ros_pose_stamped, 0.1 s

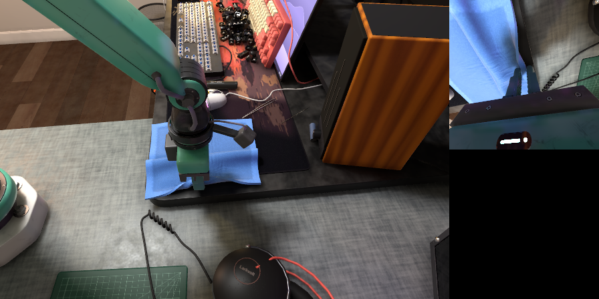R 385 27 778, 0 0 -100, -4 -100 0, 13. Camera 410 -298 1237, 5 65 -76, 100 -10 -2
pose: {position: {x: 0.3845, y: 0.0274, z: 0.7776}, orientation: {x: 1.000, y: -0.021, z: -0.002, w: 0.000}}
gripper: {position: 0.0125}

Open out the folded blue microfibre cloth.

pose: {position: {x: 0.3835, y: 0.0113, z: 0.7749}, orientation: {x: 1.000, y: -0.020, z: -0.001, w: 0.000}}
gripper: {position: 0.0219}
